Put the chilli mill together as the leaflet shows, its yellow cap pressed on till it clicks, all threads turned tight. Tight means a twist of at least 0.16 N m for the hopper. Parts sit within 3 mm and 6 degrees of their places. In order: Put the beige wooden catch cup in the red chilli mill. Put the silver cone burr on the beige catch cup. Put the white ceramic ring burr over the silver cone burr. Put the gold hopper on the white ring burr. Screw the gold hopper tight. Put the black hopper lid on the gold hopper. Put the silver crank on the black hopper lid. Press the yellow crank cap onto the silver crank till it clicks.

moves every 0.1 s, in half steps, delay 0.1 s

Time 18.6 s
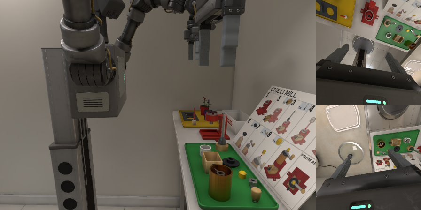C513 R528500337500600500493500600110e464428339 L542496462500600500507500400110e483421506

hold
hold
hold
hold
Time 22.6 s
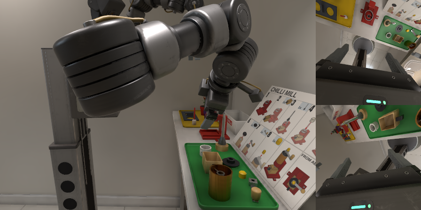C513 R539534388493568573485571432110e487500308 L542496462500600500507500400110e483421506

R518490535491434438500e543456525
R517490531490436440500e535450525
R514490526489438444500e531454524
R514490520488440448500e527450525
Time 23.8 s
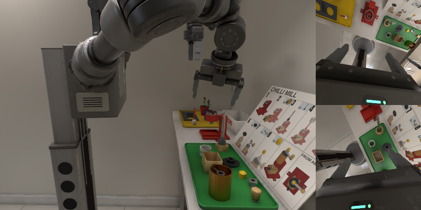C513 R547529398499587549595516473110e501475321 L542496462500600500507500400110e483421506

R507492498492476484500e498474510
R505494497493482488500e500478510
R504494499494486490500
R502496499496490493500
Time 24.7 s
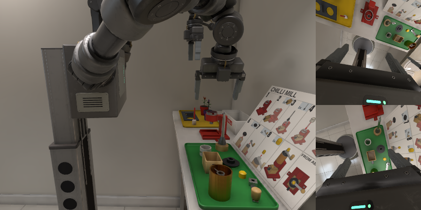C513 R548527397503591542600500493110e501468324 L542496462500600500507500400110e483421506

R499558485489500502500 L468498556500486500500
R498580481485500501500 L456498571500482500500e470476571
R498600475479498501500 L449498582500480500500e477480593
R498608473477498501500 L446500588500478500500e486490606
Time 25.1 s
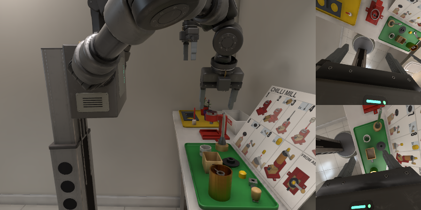C513 R548537395502593537600500493076e503471324 L537496470500600500515500401110e479417514

R501608471477498501500 L447500588500478500500e493500612
R500604473479500501500 L447500588500478500500e497508613
R499586479484500500500 L448500586501480502500e494512610
R500566484488500499500 L448500586501478502500e491516605
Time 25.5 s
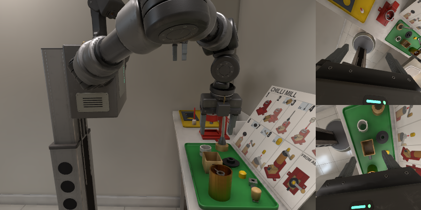C513 R548557389501597523600501495076e509477327 L527496487501600499529499404110e477417536

R500540492 L446500586501478502500e489522602
R499524496 L446498586500478500500e490532607
R500512500498500500500 L446500588500478500500e485534603
R500504500 L448500586502478500500e468528589
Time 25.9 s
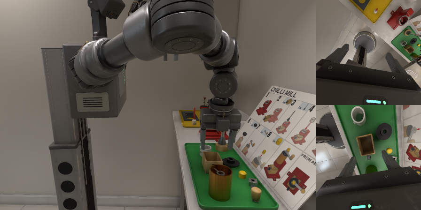C513 R548567387501598518600500495076e512481328 L517496503500600500542500409110e475421556

L448500584501480502500e452520577
L452498577501482502500
L461498558500484502500
L474500539
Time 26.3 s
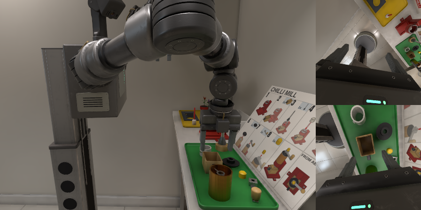C513 R548567387501598517600500495076e513481328 L508496519500600500554500416110e467426572

L487500519502494500500
L496500507502498500500
hold
L500500498
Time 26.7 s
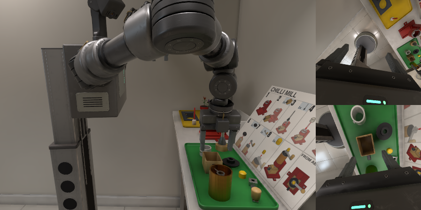C513 R548567387501598517600500495076e513481328 L504496525500600500558500419110e463427577

hold
R498508501
R495524503
R493542502500502500500
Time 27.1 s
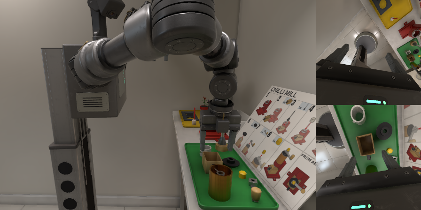C513 R548568387501598517600500495076e513481328 L504496525500600500558500419110e464427577

R495558503
R498556501e511524505
R498542501
R500522502
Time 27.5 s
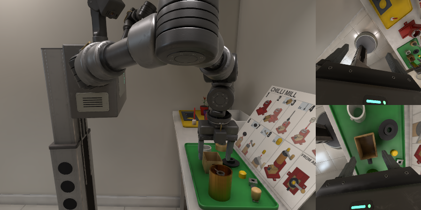C513 R547576388501598517600500494076e515486329 L504496524500600500558500419110e464427577

hold
hold
hold
R500500500500502500464
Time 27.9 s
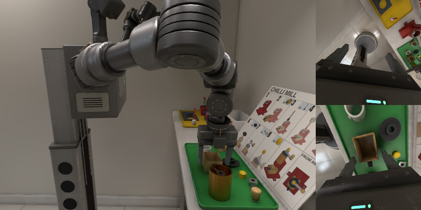C513 R547580388501598517600500494076e515487329 L504496525500600500558500419110e463427576

hold
hold
hold
hold
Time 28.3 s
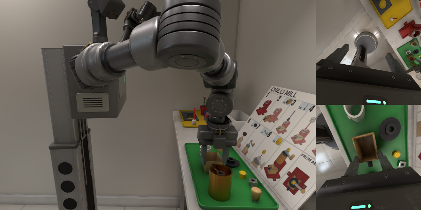C513 R547580388501598517600500493055e515487329 L504496525500600500558500419110e463427576

hold
R500498500
R500486500
R500470502500506500500
R499448514500520500500
R496436534500536500500
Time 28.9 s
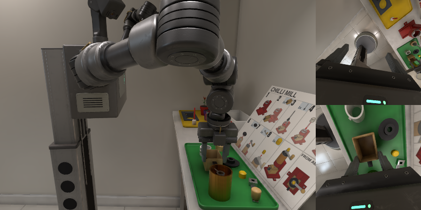C513 R547577388502598517600500490054e515486329 L504496524500600500558500419110e463427576

R490446566500552500500
R485466595500562500500
R482488609500568502500e562472583
R482498615501572502500e569472605
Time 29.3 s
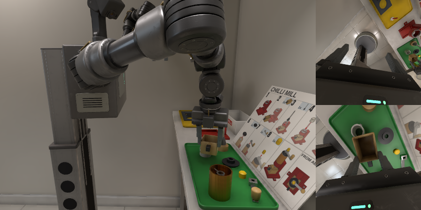C513 R545568401508599515591500458054e518480334 L504496524500600500558500419110e463427576

R483504613502574500500
R481508611500574500500
R481512611500574500500
R481514611500574500500
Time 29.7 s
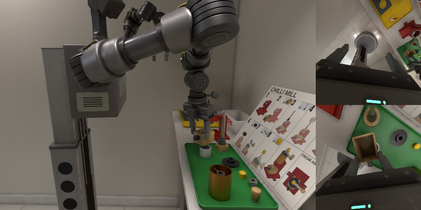C513 R543568420513599511566500425054e531476356 L504496525500600500558500419110e464427577

R482518609502572499500
R481520604502566499500e523498650
R483520593500556500500e513504633
R486516581500546500500e505506613
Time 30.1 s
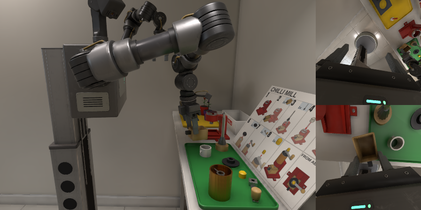C513 R539572443517598504520500402054e540475385 L504496525500600500558500419110e464427577

R488512557500532500500
R493508537502520500500
R496504516
hold
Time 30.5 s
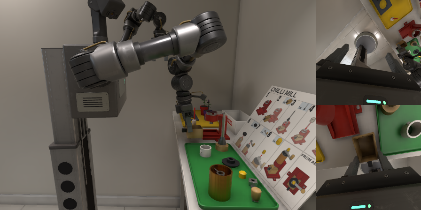C513 R537575453517599500501500400054e540477402 L504496525500600500558500419110e464427577

hold
R500498500
hold
hold
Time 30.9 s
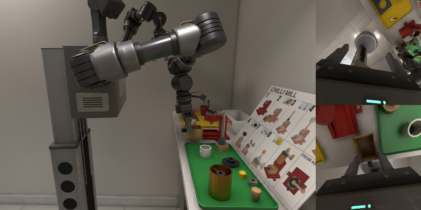C513 R537575453517599501500501400054e540477402 L504496525500600500558500419110e464427577

hold
R499502514498502500500
R498504534
R497506563
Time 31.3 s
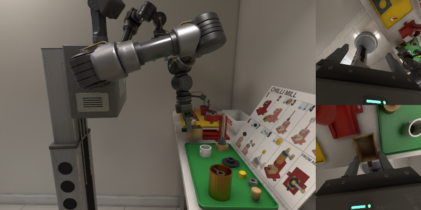C513 R537575454517599500500500400054e540477403 L504496524500600500558500419110e464427577

R501508581500504498500
R517508574
R537508552
R554508524
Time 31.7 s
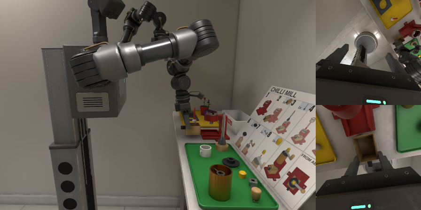C513 R539576468518598499498500400054e539479416 L504496525500600500558500419110e464427577

R565508506
R570506499
R568502498e501500494
R562500499
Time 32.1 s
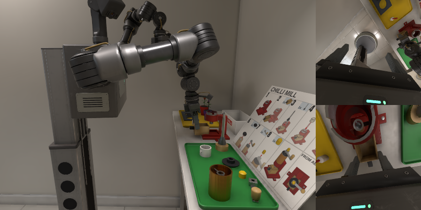C513 R551578470517598500498500400054e540482416 L504496524500600500558500419110e464427577

R554498499
R541500500
R531500499
hold
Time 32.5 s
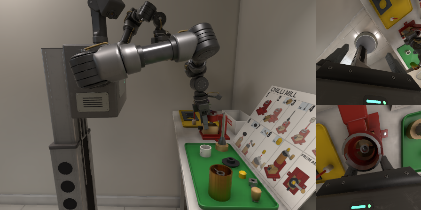C513 R560578470518598500498500400054e540482416 L504496525500600500558500419110e464427577

hold
hold
R502500499500500500514
hold
hold
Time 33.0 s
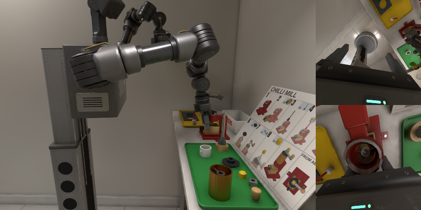C513 R561578470517599500498500400054e540483416 L504496525500600500558500419110e464427577

hold
hold
hold
R498490501
R496476501
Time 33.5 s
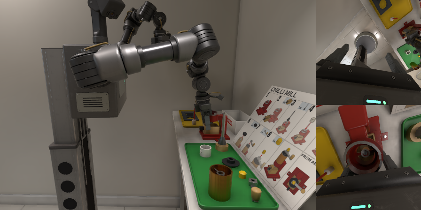C513 R562578470517599500498500400068e540483416 L504496525500600500558500419110e464427577

R489448502500502502500
R484418500499506504500
R481392495501508506500e479424487
R480382489500508508500e467404482
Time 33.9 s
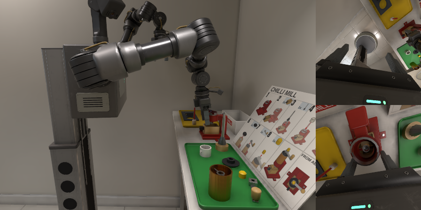C513 R561572470516599499497500400068e538477415 L504496525500600500558500419110e464427577

R489388469500508510500e469410468
R504404441500510510500e476428445
R519426414502510511500
R532450395502512511500
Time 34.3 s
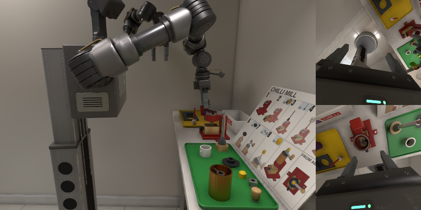C513 R558548465511599499491500400068e533461409 L504496525500600500558500419110e464427577

R538472386501510513500e488472415
R539484384502510511500e487476419
R534492395500508508500
R528498412501506506500
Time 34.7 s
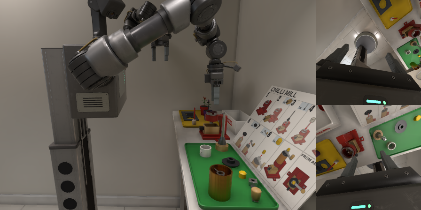C513 R563541447504600499485500401068e531455393 L504496524500600500558500419110e464427577

R522506437501504504500
R513512464
R505512487
R500506498
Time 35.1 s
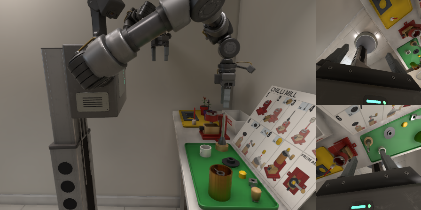C513 R569542431500600500481501402068e531456383 L504496524500600500558500419110e464427577

hold
hold
hold
R500512502500500500465
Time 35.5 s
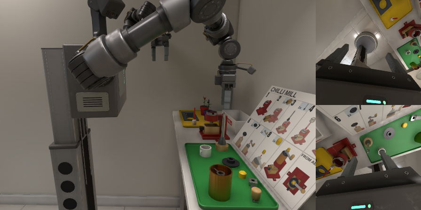C513 R569542430500600500481500402068e531456383 L504496525500600500558500419110e464427577

R499528504
R499552506
R499566504
R500570502
